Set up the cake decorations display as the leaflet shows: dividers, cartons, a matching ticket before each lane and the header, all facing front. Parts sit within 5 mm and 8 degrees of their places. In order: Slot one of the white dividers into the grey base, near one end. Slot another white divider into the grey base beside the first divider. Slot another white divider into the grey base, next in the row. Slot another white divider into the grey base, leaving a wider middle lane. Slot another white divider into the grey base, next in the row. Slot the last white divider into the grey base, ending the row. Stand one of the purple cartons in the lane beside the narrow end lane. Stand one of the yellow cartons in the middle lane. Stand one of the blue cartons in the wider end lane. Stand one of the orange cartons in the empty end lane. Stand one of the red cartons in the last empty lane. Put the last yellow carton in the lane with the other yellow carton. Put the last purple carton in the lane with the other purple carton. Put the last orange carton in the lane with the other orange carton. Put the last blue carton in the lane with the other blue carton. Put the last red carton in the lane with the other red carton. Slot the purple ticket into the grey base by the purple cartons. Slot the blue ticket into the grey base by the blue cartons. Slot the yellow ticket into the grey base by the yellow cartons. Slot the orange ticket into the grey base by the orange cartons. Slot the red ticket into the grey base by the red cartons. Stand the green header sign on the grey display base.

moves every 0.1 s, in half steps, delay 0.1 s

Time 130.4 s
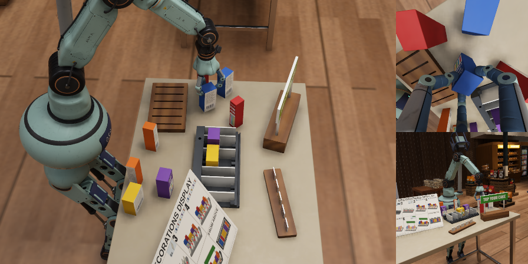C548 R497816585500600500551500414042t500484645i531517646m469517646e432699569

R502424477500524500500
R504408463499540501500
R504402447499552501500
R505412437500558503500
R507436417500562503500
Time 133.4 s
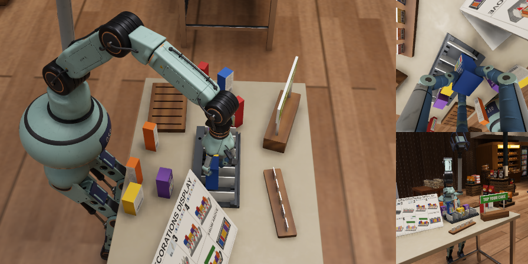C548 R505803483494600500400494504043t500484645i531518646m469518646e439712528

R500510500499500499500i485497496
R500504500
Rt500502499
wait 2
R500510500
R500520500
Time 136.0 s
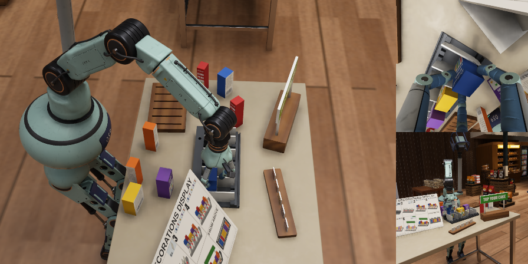C548 R504818483494600500400494505065t500469647i539523646m461523647e442716526

Rt500489500i501501500m499500500
Ri494497500m506496500
Ri493496500m507496500
hold
hold
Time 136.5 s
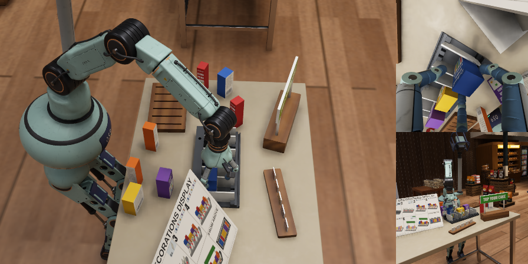C548 R504818483494600500400494505070t500459647i538522646m462522647e442716526

hold
hold
R500494500
R500484500
R497470503t500504499i495497499m505497499
R490458508500498500500t500502500i497498500m503498500
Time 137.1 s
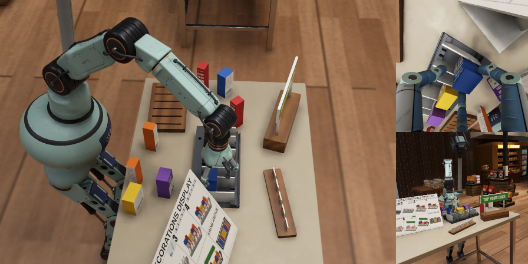C548 R504815483494600500400494505068t500459647i536521646m464521646e442716526

R473460521500496500500t500504499i496497499m505497499
R454470539500494500500t500499501i501500501m500500501
R434484559501490499500t500500501i501500501
R419494570501488499500t500499501
R412500574501488499500
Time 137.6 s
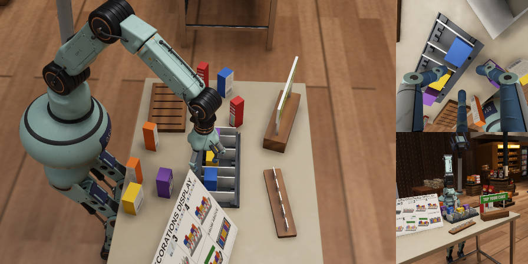C548 R489808495496600500400496497062t500461647i534519647m466519647e429701536

R409502577501488499500
R409502577501488499500
R411500576501488499500
R413500575501488499500
R413500575501488499500
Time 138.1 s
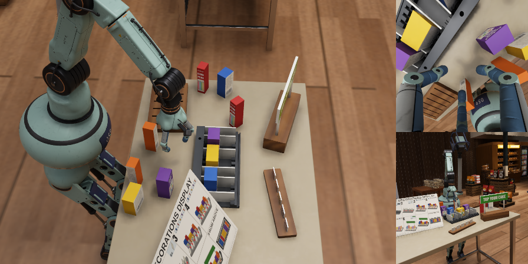C548 R465808517499600499401499485062t500461647i534519647m466519647e409688550

R417502571501488499500
R423502565501488499500
R442500550501492501500
R463500532501496501500
R485500514
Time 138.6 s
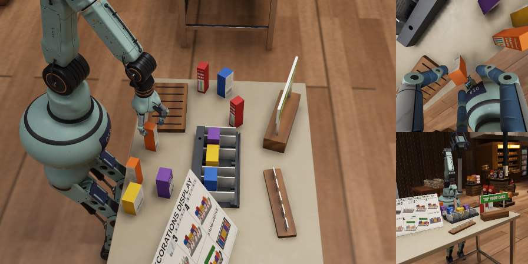C548 R448808531500600499403500477062t500461647i534519647m466519647e394684558

R497500503
R500500500
hold
R500502500
R500510500
R501518501
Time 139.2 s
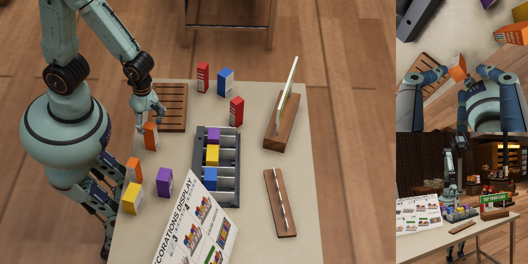C548 R446808532500600500403500477062t500461647i534519647m466519647e392683559

R501528501
R503534500
R503526500
R500516500
hold
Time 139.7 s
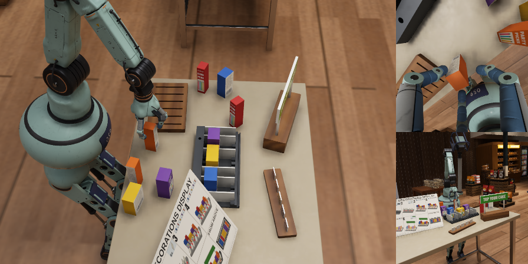C548 R447816532500600500403500477062t500461647i534519647m466519647e399685556

hold
hold
Rt500506500i495497500m505497500
hold
Rt500506500i495497500m505497500
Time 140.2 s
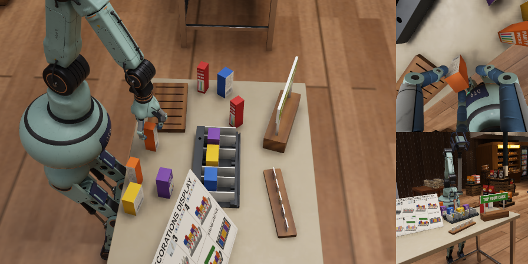C548 R447816532500600500403500477058t500463647i532518647m468518647e399685556

Rt500506500i495497500m505497500
Rt500506500i495497500m505497500
Rt500506500i495497500m505497500
Rt500500499i495497500m501499500
Ri495497500m500499499
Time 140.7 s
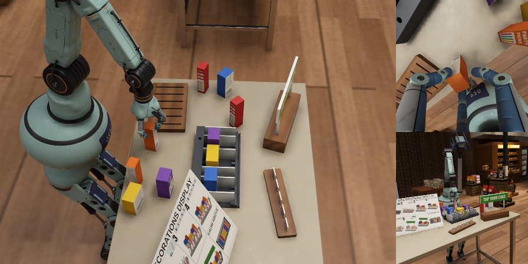C548 R447816532500600500403500477044t500470647i525514647m473516648e399685556

Ri495497500
Ri495497500
Ri495497500
Ri495497500
Ri495497500
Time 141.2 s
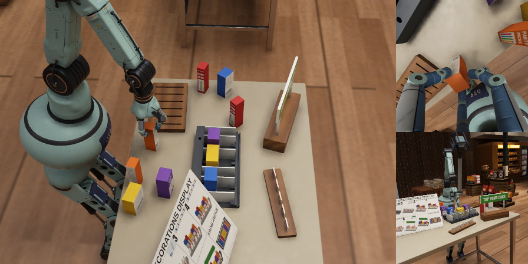C548 R447816532500600500403500477040t500468646i517510647m473516647e399685556

Ri495497500
Ri494497499
Ri494497499
Ri495497500
Ri499499499m502499499
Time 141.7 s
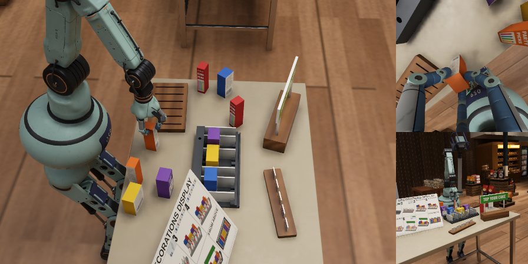C548 R447816532500600500403500477035t500468646i511506647m472516647e399685556

Rt500504499i496498497m506496498
Rt500508498i493496495m510494497
hold
hold
Rm508494497
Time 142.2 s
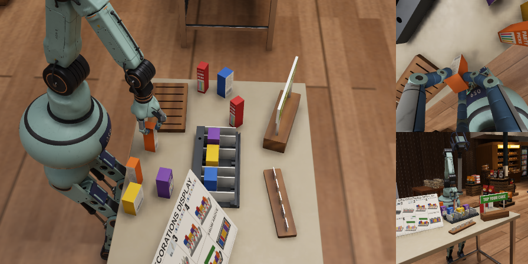C548 R447816532500600500403500477031t500470646i509505645m474516646e399685556

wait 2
R500494500
R501484501
R504468504500494500500
R509456508500484500500
R521456522500460500500
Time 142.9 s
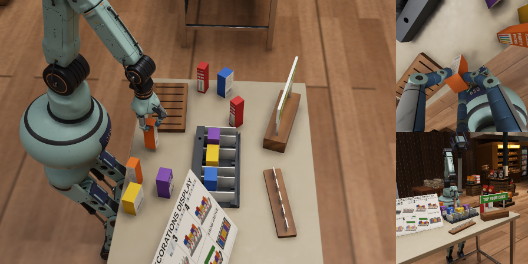C548 R448811533500600500404500474031t500470646i509505645m474516646e396684557

R536460535500436500500
R549464544499418501500t500507498m508492497
R554468548499408501500t500508497i492496496m509492496
R557472551500404500500t500510497m510491496
R559474548500404500500i491495496m511491496
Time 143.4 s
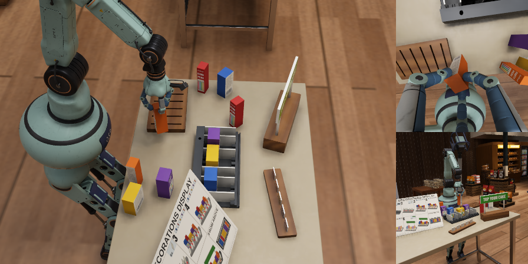C548 R461800545500600498452498412031t500470646i509505645m474515646e393684559

R563482538500406500500
R569490527500406503500
R575496519500406503500
R579498514499406501500
R579500511499406501500
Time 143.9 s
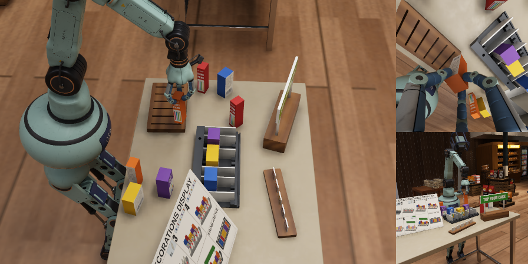C548 R480797553500600496538497408030t500470646i508505646m474515646e407687559

R578500509500404503500
R576500499500406503500
R576500487499406501500
R572500476497404503500
R572500468497404503500
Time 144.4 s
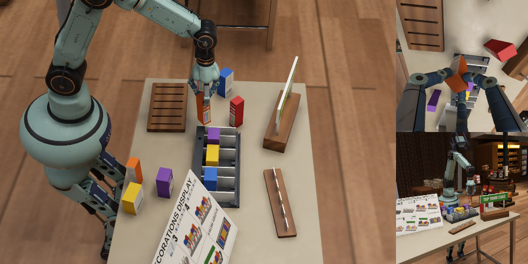C548 R499797552500600495594498465030t500470646i508505646m474515646e421692558

R569502465499408504500i493495495m512491495
R559502467499414504500
R533502476499432501500
R502502486499456501500
R473502494500478500500
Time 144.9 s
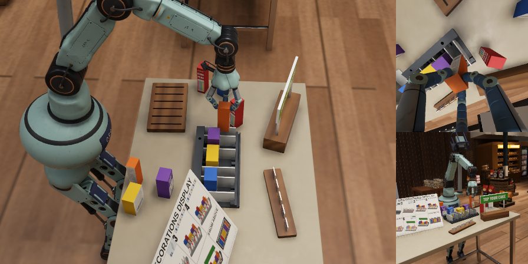C548 R513797544500600494592502539030t500470646i509505645m474515646e433700555

R459504501499494499500
R462502503
R475502501
R489500501
hold
